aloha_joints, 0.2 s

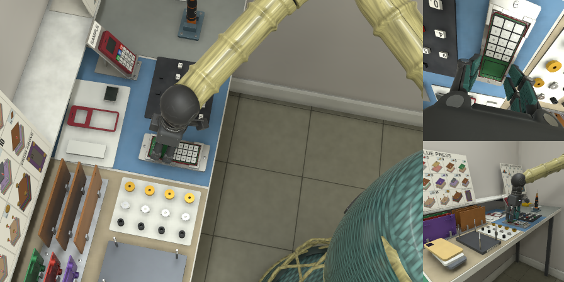R joints 99 16 70 109 84 66 -121, 637 142 843, 14 9 -99, -57 82 0, 59. Torso joints 610. Base. Camera 158 548 2245, 26 -32 -91, -70 -71 5
[1.729, 0.286, 1.227, 1.905, 1.467, 1.151, -2.109, 0.52, 0.610, 0.000, 0.000, 0.000]

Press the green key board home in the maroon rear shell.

[1.725, 0.281, 1.228, 1.894, 1.463, 1.144, -2.112, 0.26, 0.610, 0.000, 0.000, 0.000]
